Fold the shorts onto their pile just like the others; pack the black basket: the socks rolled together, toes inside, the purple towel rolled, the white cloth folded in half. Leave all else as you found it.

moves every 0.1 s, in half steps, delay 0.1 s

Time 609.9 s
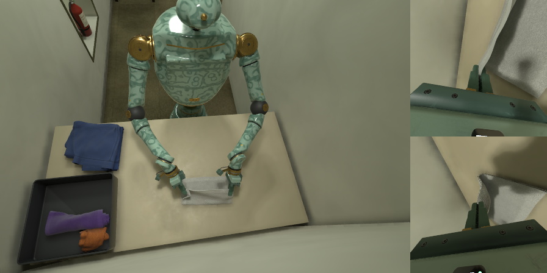C565 R501775293548565440492571570002e434732385 L559778292494570429492571570003e593719393

R500524528 L502524527499500498500
R500522528 L500520526497500500500
R499522530 L499520527
R499520530 L499518527e511510517
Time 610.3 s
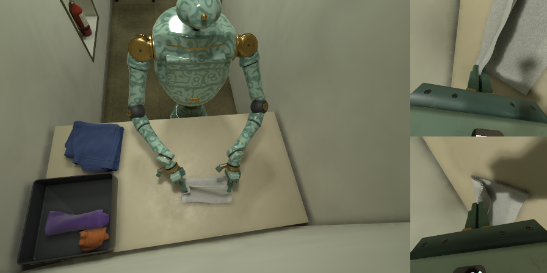C565 R501780298548564440492571570002e433735390 L559783297494569428492572569003e595723397

R496518529497500500500 L499518527499500498500e511510517
R497518531 L499516530
R498518533 L497514531498500501500
R499514530 L497512528
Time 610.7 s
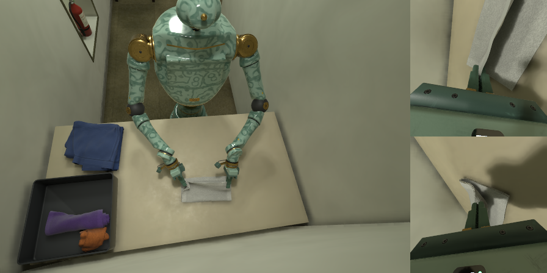C565 R500784305548563439493572569002e431739396 L559786304494568427492572569003e597726401

R498510517 L498508517499500498500
R499504506
R500500500500500500500 L500500500500500500500
hold
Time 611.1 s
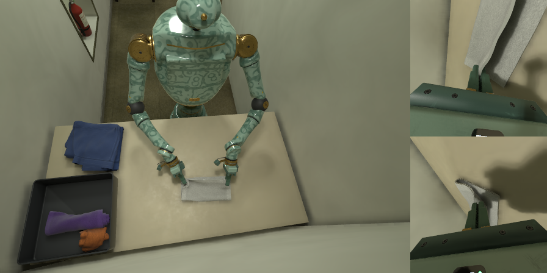C565 R500786308548563439493572569002e430740399 L558788307494568427492573568003e598728405

hold
hold
R500500503
R498504504497500500500 L499504506
R499508506 L500508510497500500500
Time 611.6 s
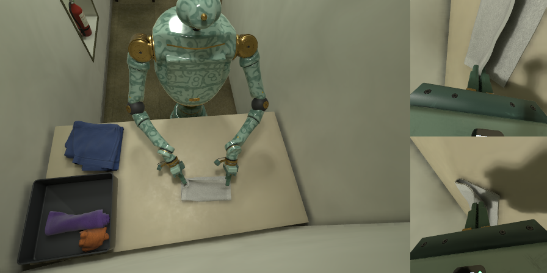C565 R500786308548563439493573568002e430740400 L558788307494568427492573568003e599728405

R498510507497500500500 L500508513
R499512508497500500500 L500510513
R498512507 L499510511499500498500
R499510506 L499510511
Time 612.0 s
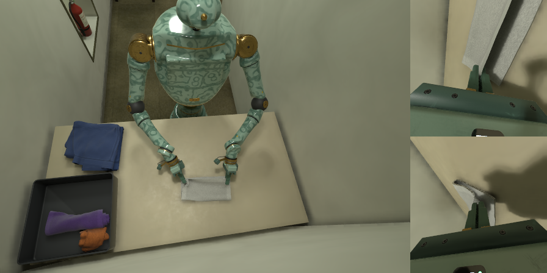C565 R500789309548561437493574567002e430741401 L558790309494567426492574567003e599729407

R501510507 L497510513
R501510507 L499510511
R498508504 L498506507
hold
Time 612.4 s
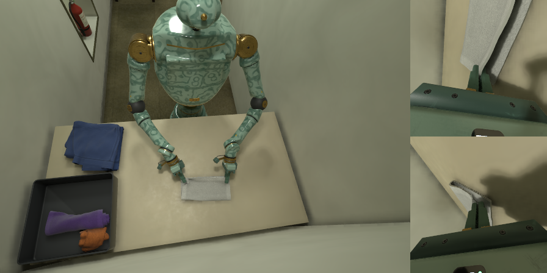C565 R500791310548561437493574566002e431742403 L558792311495566425493574567003e599731409

hold
hold
R500498500500500500510 L502496499500500500510
R500496497500500500513 L500494497500500500513
R501496494 L499494496
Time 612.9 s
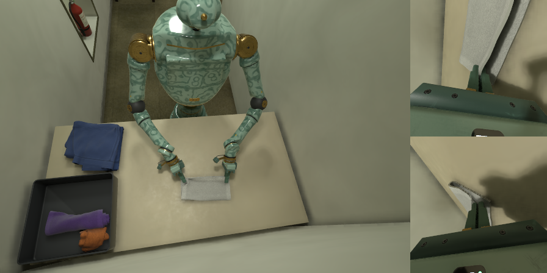C565 R500791311548561437493575566007e431742403 L558793311495566425493574567006e599731409

R500500497 L499496496
L500496497
hold
hold
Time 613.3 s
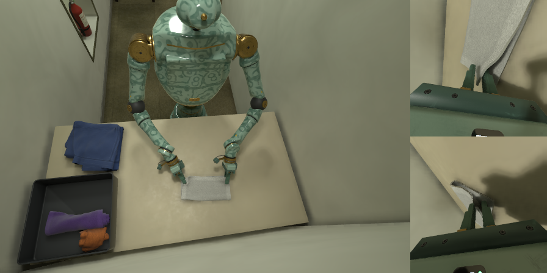C565 R500790310548561437493575566015e431742402 L558792310495567426493574567016e599730408

hold
R500500497500500500493
R500498497
R502498499500500500497
R502496499
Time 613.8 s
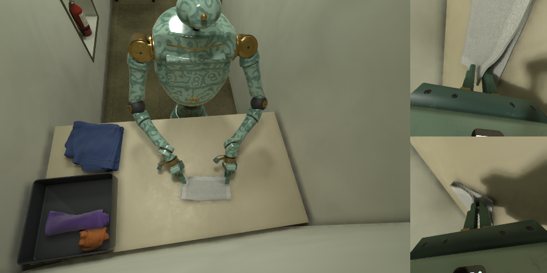C565 R500790309548561437493575566006e431742402 L558792310495567426493574567016e599730408

R500498500500500500497
R500498500
L500500500
hold
hold
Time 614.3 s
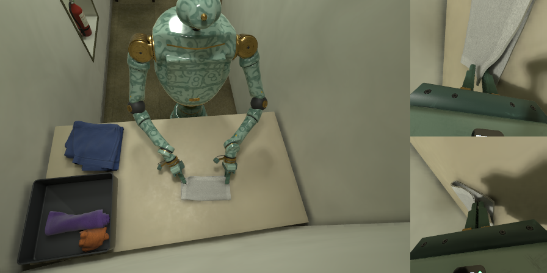C565 R500790309548561437493574566002e431742402 L558792310495567426493574567016e599730408

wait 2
R497500505
R492500509
R490500510
R492498509e485498504
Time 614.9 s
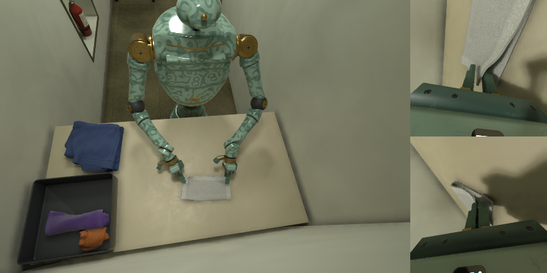C565 R499790310548561437493575566002e430742402 L558792310495567426493574567016e599730408

R492498509
R492500509
R493500511
R493500511
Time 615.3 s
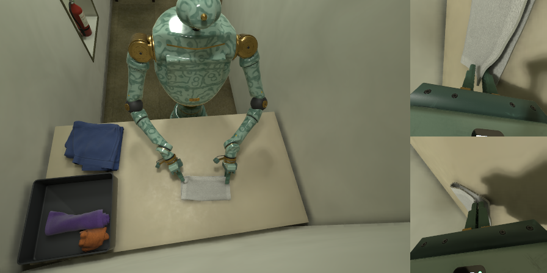C565 R497790312548561437493574566002e427742404 L558792310495567426493574567016e599730408

R492502512
R493502511
hold
hold
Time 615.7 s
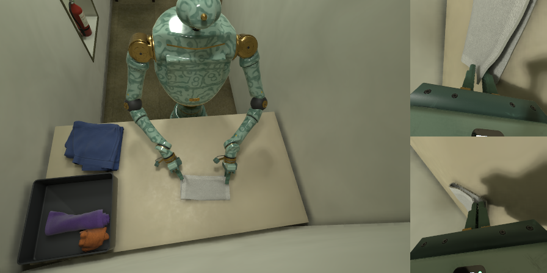C565 R496791314548561437493575566002e426742406 L558792310495567426493574567016e599730408

R498500501
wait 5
R502496499498500501510
R500494497498500501513
R500494497
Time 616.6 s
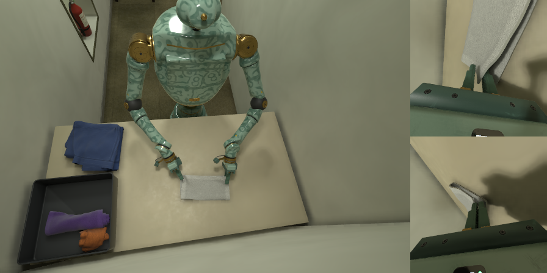C565 R496790314548561436493575566014e426742406 L558792310495567426493574567016e599730408

R499494496
hold
hold
hold
R491498508 L503500513
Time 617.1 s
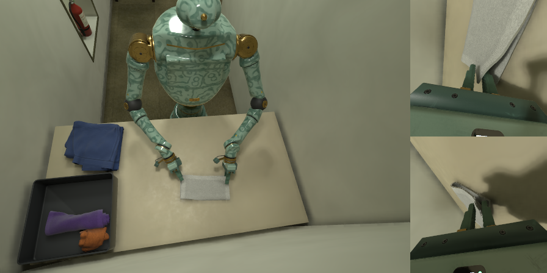C565 R496789314548561436493575566015e426742406 L558792310495567426493574567016e599730408

R481498515 L505500525
R478498521 L504500530
R478498521 L504500530
R478496518 L504498530
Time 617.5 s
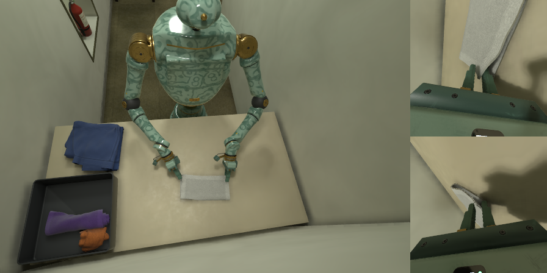C565 R492789316548561436493575566015e423742408 L559792315495567426493574567016e601731411

R478496518 L504498530
R480492519 L503494529
R482490520 L504494527
R486488517 L505490525
